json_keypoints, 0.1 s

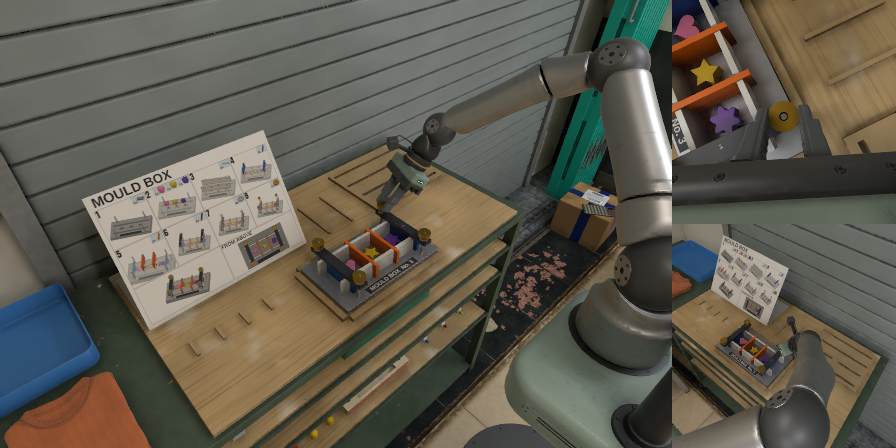R 603 29 108, 20 53 -82, 93 -36 0, 27. Camera -15 710 807, 59 -49 -64, -65 -76 0
{"arm": {"points": [579.0, -34.4, 207.4, 581.4, 37.3, 108.4, 625.3, 20.5, 108.5]}}

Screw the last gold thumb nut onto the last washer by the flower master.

{"arm": {"points": [579.0, -34.4, 206.4, 574.3, 40.0, 107.3, 632.3, 17.9, 107.5]}}
